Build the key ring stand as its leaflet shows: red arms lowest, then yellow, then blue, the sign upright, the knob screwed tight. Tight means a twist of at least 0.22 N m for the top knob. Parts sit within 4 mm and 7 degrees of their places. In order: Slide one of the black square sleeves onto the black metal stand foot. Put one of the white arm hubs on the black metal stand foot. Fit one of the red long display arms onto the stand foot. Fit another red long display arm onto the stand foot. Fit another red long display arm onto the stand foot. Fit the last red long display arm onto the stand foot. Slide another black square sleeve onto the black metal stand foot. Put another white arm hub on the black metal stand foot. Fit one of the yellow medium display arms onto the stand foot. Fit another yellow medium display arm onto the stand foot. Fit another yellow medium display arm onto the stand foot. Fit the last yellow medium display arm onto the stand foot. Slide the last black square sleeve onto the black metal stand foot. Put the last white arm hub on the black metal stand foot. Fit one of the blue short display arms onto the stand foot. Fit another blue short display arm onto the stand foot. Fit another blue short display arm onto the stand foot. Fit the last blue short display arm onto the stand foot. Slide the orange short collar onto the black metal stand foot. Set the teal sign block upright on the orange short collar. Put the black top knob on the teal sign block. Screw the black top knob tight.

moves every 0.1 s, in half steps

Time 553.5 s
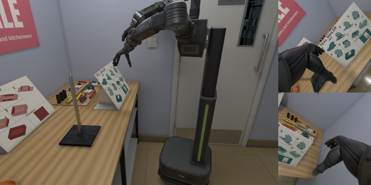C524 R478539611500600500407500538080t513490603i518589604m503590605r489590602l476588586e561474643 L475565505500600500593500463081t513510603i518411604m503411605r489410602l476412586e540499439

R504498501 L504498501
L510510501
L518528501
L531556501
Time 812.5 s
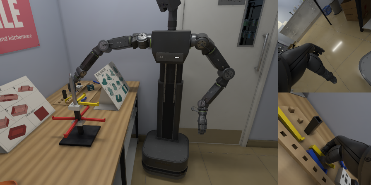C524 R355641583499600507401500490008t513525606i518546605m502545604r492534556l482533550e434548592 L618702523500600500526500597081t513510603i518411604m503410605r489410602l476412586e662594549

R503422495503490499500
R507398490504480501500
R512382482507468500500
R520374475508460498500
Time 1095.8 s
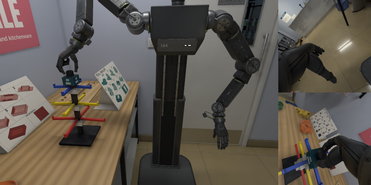C524 R419555438500600501419501442040t513513604i520566605m505566605r492533555l482533550e441457504 L614670447500600500508500600081t513510603i518411604m503410605r489410602l476412586e653562481

R502500502498446500500
hold
hold
hold
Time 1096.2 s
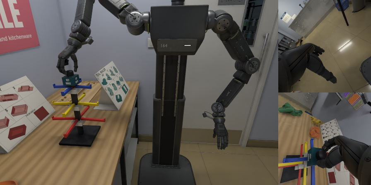C524 R419555438500600500435500424040t513513604i520566605m505566605r492533555l482533550e442459509 L614670447500600500508500600081t513510603i518411604m503410605r489410602l476412586e653562481

hold
R500500502500500500500
hold
Rt500505500i500495500m500495500
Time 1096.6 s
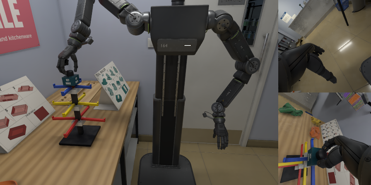C524 R419555439500600500435500424040t513513604i520566605m505566605r492533555l482533550e442459509 L614670447500600500508500600081t513510603i518411604m503410605r489410602l476412586e653562481

R502502498
Ri500495500m500495500
Rt500504500i499500500m501500500
Rt500504500i500501500m500501500
Rt500504500
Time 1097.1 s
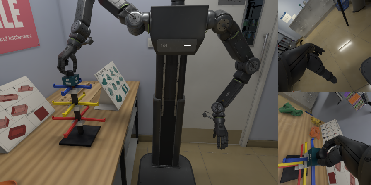C524 R419555438500600500435500424031t513518605i520562605m506562605r492533555l482533550e441459509 L614670447500600500508500600081t513510603i518411604m503410605r489410602l476412586e653562481

R502500500500520500500t500505499i500496499m500497499
R500500500500562500500t501519495i499488498m500489497r500501498l500500498
R500500500500604500500t503532487i498482495m499482494r500500497
R500498500500630500500t505536483i498481494m499481493l501500498
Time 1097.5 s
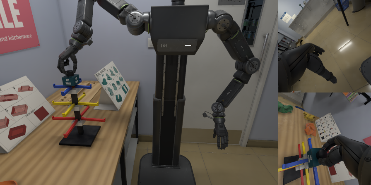C524 R419556438501600500417500444025t512521604i520559605m505560605r492534554l482533549e439462509 L614670447500600500508500600081t513510603i518411604m503410605r489410602l476412586e653562481

R500498502502640502500t506537482i498481494m499481493r500500498l501501498e447540418
R500498502502644502500r500500498e461512386
R500498504502646502500i497481494m500483493r500500498l500500498e483486364
R500498504502648502500r500500498l500500498e505468356
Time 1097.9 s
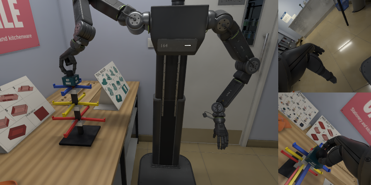C524 R419556438501600500402501518024t512521604i521558605m504558605r492534551l483534547e432466494 L614670447500600500508500600081t513510603i518411604m503410605r489410602l476412586e653562481

R502498504502648500500e527454354
R502498504502648500500r500500498l500500498e545448354
R502498504500646500500e553456366
R502498504500646502500e539480394
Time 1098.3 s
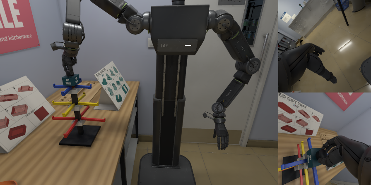C524 R419556438501600501445500584024t512521604i521557605m505557605r492534549l482533544e436459471 L614670447500600500508500600081t513510603i518411604m503410605r489410602l476412586e653562481

R502498502500646502500r500501499l500501499e522500422
R502498504500648502500
R500498504500648500500
R502498504500648500500t506538481r499501499l500501499
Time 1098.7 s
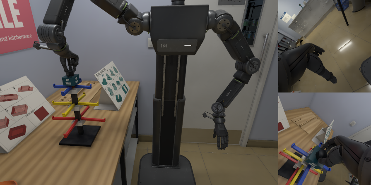C524 R419556438500600500523500597024t512521604i521557605m505557605r492534548l482534544e438460462 L614670447500600500508500600081t513510603i518411604m503410605r489410602l476412586e653562481

R502498506500646500500
R502498506500646500500
R502498506500646500500
R504498506500648500500t508538481r500501499
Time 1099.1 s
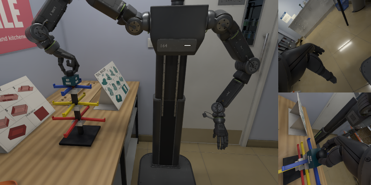C524 R419556438500600500586500551024t511521604i521557605m505557605r491535547l482535543e433464468 L614670447500600500508500600081t513510603i518411604m503410605r489410602l476412586e653562481

R504498506500648500500
R504496504500648500500e510474560
R504498506500648500500
R504496506500648500500
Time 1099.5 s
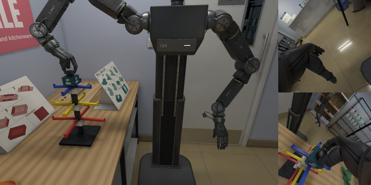C524 R419556438500600500596500473024t511521604i521557605m505557605r491536547l482535543e434461478 L614670447500600500508500600081t513510603i518411604m503410605r489410602l476412586e653562481

R504496506500648500500
R502496506500648500500
R502496506500640500500
R502496506500624500500
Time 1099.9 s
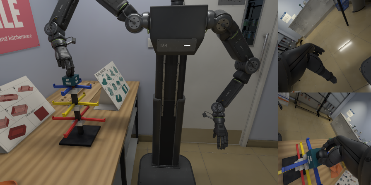C524 R419556438500600499548499412024t512521604i521557605m505557605r491536547l482535543e439455488 L614670447500600500508500600081t513510603i518411604m503410605r489410602l476412586e653562481

R504498506502596500500
R504498506502560500500
Rt509538481i496481493
hold
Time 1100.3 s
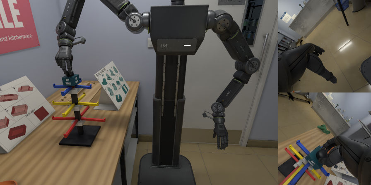C524 R419556438500600500509500400024t512522604i521558605m504558605r491536547l482535543e442453495 L614670447500600500508500600081t513510603i518411604m503410605r489410602l476412586e653562481

hold
hold
hold
Rt503522493i499488497m501490497
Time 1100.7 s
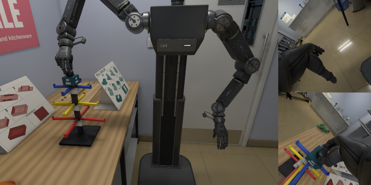C524 R418556439500600500507500400024t514522604i519559605m504558605r491536547l482535543e442452495 L614670447500600500508500600081t513510603i518411604m503410605r489410602l476412586e653562481

Rt500502500i500499500m500499500
Rt500499500i500501500m500501500
Rt500499500i500501500m500501500
Rt501499500i500501500m500502500
Rt501498500i500502500m500502500
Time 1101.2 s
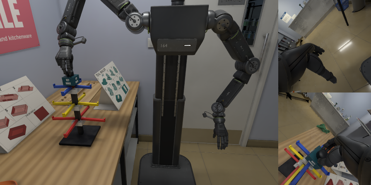C524 R419556439500600500507500400029t513519604i519562605m503561606r491536547l482535543e442452495 L614670447500600500508500600081t513510603i518411604m503410605r489410602l476412586e653562481

Rt500491500i500507500m501507500r500499502l500500501
Rt499493500i500507500m501507500r500498505l500498504
Ri500504500m502506499r500500504l500499503
Rt499499500i500499500m501500500r500499503l501498505
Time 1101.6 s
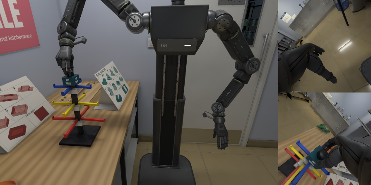C524 R419556439500600500507500400043t513512604i519568605m505568605r492534551l482534546e442452495 L614670447500600500508500600081t513510603i518411604m503410605r489410602l476412586e653562481

R500498500m501498500r500500502
Rl501499503
R500498500500480500500t500501500r500500502
R500498500500440500500i501499500m500499500l500500501
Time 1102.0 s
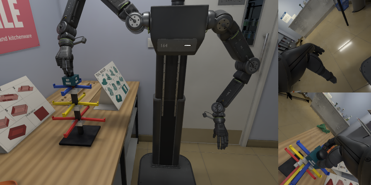C524 R419556439500600500509500400041t513512605i519566606m505566605r492534553l482533549e442452494 L614670447500600500508500600081t513510603i518411604m503410605r489410602l476412586e653562481

R502500500500400500500r500500502l500500501
R502500500500374500500e468528432
R500502502500364500500
R500500502502362500500r500500501
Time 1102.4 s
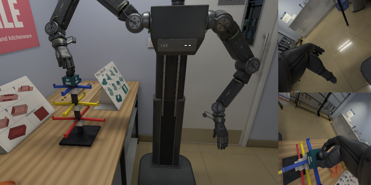C524 R419556438499600499565500424040t513513605i520566606m505566605r492534555l482533550e438456485 L614670447500600500508500600081t513510603i518411604m503410605r489410602l476412586e653562481

R500500502502360500500
R502500504502360500500
R502500504502360500500
R500498502502360500500e490528440
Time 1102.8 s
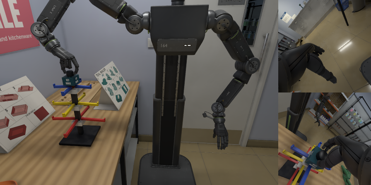C524 R419556439499600499600501491040t513513605i520566606m505566605r492534555l482533550e433462476 L614670447500600500508500600081t513510603i518411604m503410605r489410602l476412586e653562481

R500498500500360500500e502514434
R500498500500360500500e518496424
R502498500502360500500
R504498500502360500500
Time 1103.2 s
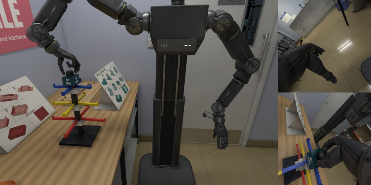C524 R418556439500600499577501563040t513513605i520566606m505566605r492534555l482533550e435463466 L614670447500600500508500600081t513510603i518411604m503410605r489410602l476412586e653562481

R504498500502360500500e534474458
R502498500500360500500
R502498500500360500500
R502496500500360500500e528464504
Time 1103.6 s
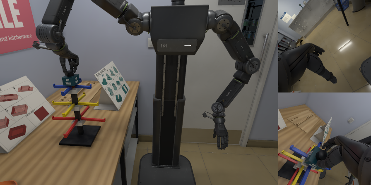C524 R419556439500600500510500599040t513513605i520566606m505566605r492534555l482533550e440459461 L614670447500600500508500600081t513510603i518411604m503410605r489410602l476412586e653562481

R502496500502360500500e518468524
R502498500500360500500e500478554
R504498500500360500500e486490578
R504498500498360500500e481496594
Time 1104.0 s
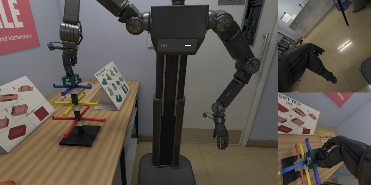C524 R419556439501600501437500578040t513513605i520566606m505566605r492534555l482533550e441454467 L614670447500600500508500600081t513510603i518411604m503410605r489410602l476412586e653562481

R504500500498360500500e481502606
R504500500498360500500e485506618
R506500500498360500500
R506500500498360500500e507500616
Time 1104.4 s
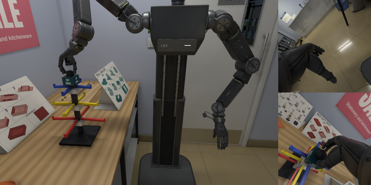C524 R418556438501600500401501512040t513513605i520566606m505566605r492534555l482533550e439454484 L614670447500600500508500600081t513510603i518411604m503410605r489410602l476412586e653562481

R506500502500368500500e509508618
R506500504500384500500e505522616
R504500504498410500500e503528596
R502500504498446500500
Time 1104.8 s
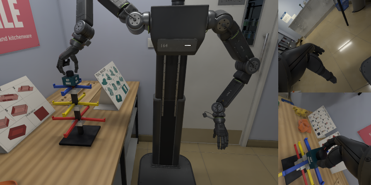C524 R419556438500600501415501448040t513513605i520566606m505566605r492534555l482533550e441456501 L614670447500600500508500600081t513510603i518411604m503410605r489410602l476412586e653562481

R502500502
hold
hold
hold
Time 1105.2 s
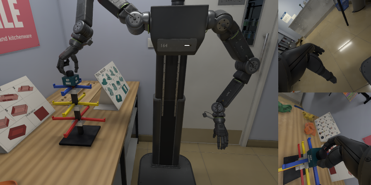C524 R419556438500600500421500438040t513513605i520566606m505566605r492534555l482533550e441458505 L614670447500600500508500600081t513510603i518411604m503410605r489410602l476412586e653562481

hold
R500500500t500505500i500494500m500495500
hold
Rt500505500i500494500m500495500
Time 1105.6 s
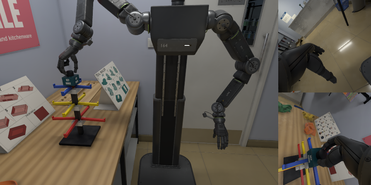C524 R419556438500600500421500438032t513517605i520561606m505562605r492534555l482533550e441458505 L614670447500600500508500600081t513510603i518411604m503410605r489410602l476412586e653562481

Rt500504500i500494500m500495500
R502500500t500504500i499499500m500494500
R502500500500506502500t500501500i499498500m500499500
R502500500500544500500t501515496i499491497m500493497r500500499l500500499
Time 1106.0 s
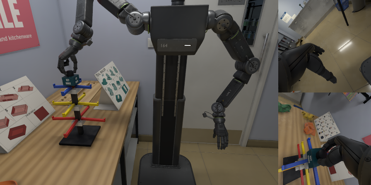C524 R419556438500600500420500440029t513518605i520560606m505560606r492534555l482533550e440458505 L614670447500600500508500600081t513510603i518411604m503410605r489410602l476412586e653562481

R502500500500588500500t503528490i498484495m499487494r500500497l501500498
R502500500500622500500t503528490
R502500502502638500500t504531488i498485495m499485494l501500498e455536416
R502498504502644500500t504533485i498483494m500484493r500500498l500500498e475508386
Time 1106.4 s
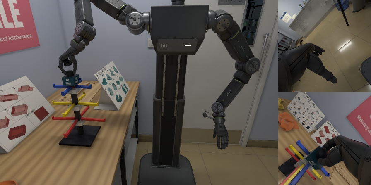C524 R419556438501600500400501500025t512520604i520557605m505558605r492534553l483533548e434463498 L614670447500600500508500600081t513510603i518411604m503410605r489410602l476412586e653562481

R502498504502646502500t505536483i498481493m500482492r500500498e501480362
R502498504502646502500r500500498l500500498e527460352
R504498504502646502500m499483493r500500498e543458354
R504498504502646502500i496483494r500500498l501501498e541472372
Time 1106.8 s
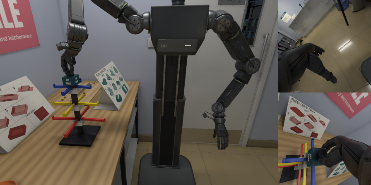C524 R419556438501600500431500572024t513520604i522556605m506558605r492534550l482533546e436459476 L614670447500600500508500600081t513510603i518411604m503410605r489410602l476412586e653562481

R504498504500646502500e527492402
R504498504500646500500r500501498l500501498e518506422
R504498504498646500500
R504498504500648500500e488528476
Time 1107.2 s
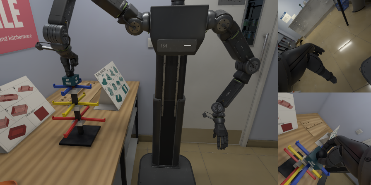C524 R418556438500600500504500600024t513520604i521556605m505557605r492535548l482534544e439458463 L614670447500600500508500600081t513510603i518411604m503410605r489410602l476412586e653562481

R504498504500648500500
R504498504500648500500r500501499l500501499
R504498502500646500500
R504498504500646500500e478514540
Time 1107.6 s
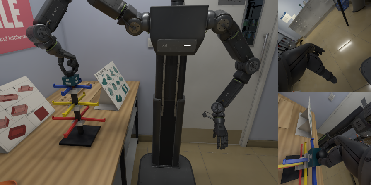C524 R418556438500600500575500566024t513520604i521556605m505557605r492536547l482535543e435463465 L614670447500600500508500600081t513510603i518411604m503410605r489410602l476412586e653562481

R504498502500646500500
R504498502500648500500
R504498502500648500500
R504498502500648498500
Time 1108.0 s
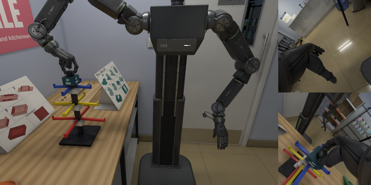C524 R419556438499600500600501492024t512520604i521556605m505557605r492536547l482535543e434462473 L614670447500600500508500600081t513510603i518411604m503410605r489410602l476412586e653562481

R504498502500648498500
R502498502498648500500
R502498502500648500500
R502498502500648500500t507537483r499501500
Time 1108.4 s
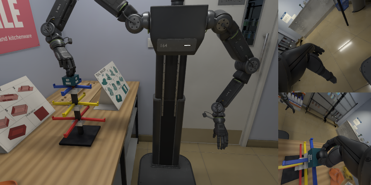C524 R419556438500600500563500423024t512520604i521556605m505557605r492536547l482535543e437457483 L614670447500600500508500600081t513510603i518411604m503410605r489410602l476412586e653562481

R500498502500646500500
R500498504500632500500
R502498504502610500500
R502498506502572500500
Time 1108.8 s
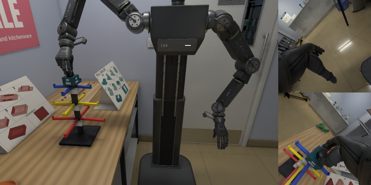C524 R419556438500600500499500400024t513520604i521556605m505558605r491536547l482535543e442453495 L614670447500600500508500600081t513510603i518411604m503410605r489410602l476412586e653562481

hold
R502498504500516500500
hold
hold
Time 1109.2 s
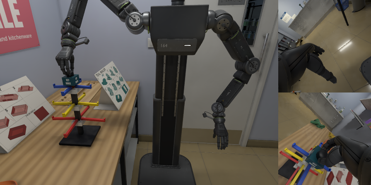C524 R419556438500600500489500401024t513521604i521557605m505558605r491536547l482535543e443453499 L614670447500600500508500600081t513510603i518411604m503410605r489410602l476412586e653562481

hold
Rt504528490i497486496m500487495
Rt501510498i499495499m500495499
Rt500499500i500501500m500501500
Rt500499500
Rt500498500i500501500m500501500
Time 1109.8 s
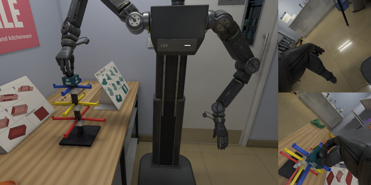C524 R419556438500600500488500401028t513519604i521559605m505560606r491536547l482535543e443453499 L614670447500600500508500600081t513510603i518411604m503410605r489410602l476412586e653562481

Rt500498500i500501500m500501500
Rt500494500i500505500m500505500r500499501l500500501
Rt500494500i499507499m500507499r500500503l501498502
Rr500499504l500499503
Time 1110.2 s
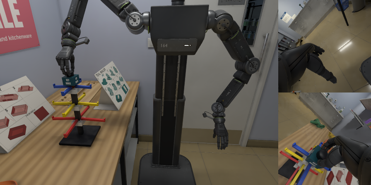C524 R419556439500600500488500401037t512514604i521564605m505565605r491536548l482534543e443453499 L614670447500600500508500600081t513510603i518411604m503410605r489410602l476412586e653562481

Rt500498500i499502500m500501500l501498504
Rr500498504l500499505
Rr500499504
R500500500500494500500t500501500r500499503
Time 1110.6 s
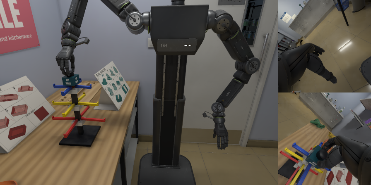C524 R419556439500600500488500401041t512512604i520566605m505566605r491534553l482532549e443453499 L614670447500600500508500600081t513510603i518411604m503410605r489410602l476412586e653562481

R500500500500462500500
R500500500500424500500r500500501
R500500500500394500500
R502500502502378500500
